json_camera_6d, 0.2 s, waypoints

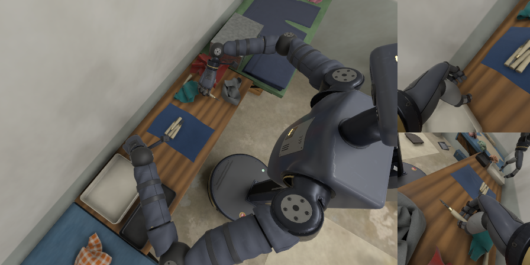R 52 -222 988, -7 37 92, -36 86 -37, 9, tips 16 35 124, 21 60 125, 3 58 125, -12 55 122, -27 57 109. L -252 71 790, -7 38 92, 63 74 -26, 40, tips 15 -19 124, 21 -75 126, 4 -74 126, -13 -75 122, -28 -77 109. Base. Camera 876, 7 -38 -92
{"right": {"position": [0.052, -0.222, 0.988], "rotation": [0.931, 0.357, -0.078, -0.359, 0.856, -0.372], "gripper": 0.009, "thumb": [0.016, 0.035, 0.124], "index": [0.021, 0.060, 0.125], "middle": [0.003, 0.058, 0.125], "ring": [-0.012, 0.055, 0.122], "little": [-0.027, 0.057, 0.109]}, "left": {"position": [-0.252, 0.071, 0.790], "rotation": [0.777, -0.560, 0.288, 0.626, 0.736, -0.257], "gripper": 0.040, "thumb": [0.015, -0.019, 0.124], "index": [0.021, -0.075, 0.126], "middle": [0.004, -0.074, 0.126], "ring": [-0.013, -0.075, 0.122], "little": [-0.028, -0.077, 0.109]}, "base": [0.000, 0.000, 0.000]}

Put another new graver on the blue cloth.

{"right": {"position": [0.050, -0.224, 0.974], "rotation": [0.910, 0.402, -0.097, -0.408, 0.834, -0.371], "gripper": 0.000, "thumb": [0.016, 0.045, 0.121], "index": [0.021, 0.055, 0.123], "middle": [0.004, 0.055, 0.124], "ring": [-0.012, 0.053, 0.121], "little": [-0.027, 0.057, 0.109]}, "left": {"position": [-0.252, 0.071, 0.790], "rotation": [0.777, -0.560, 0.288, 0.626, 0.736, -0.257], "gripper": 0.041, "thumb": [0.015, -0.019, 0.125], "index": [0.021, -0.075, 0.126], "middle": [0.004, -0.074, 0.126], "ring": [-0.012, -0.075, 0.122], "little": [-0.027, -0.077, 0.109]}, "base": [0.000, 0.000, 0.000]}
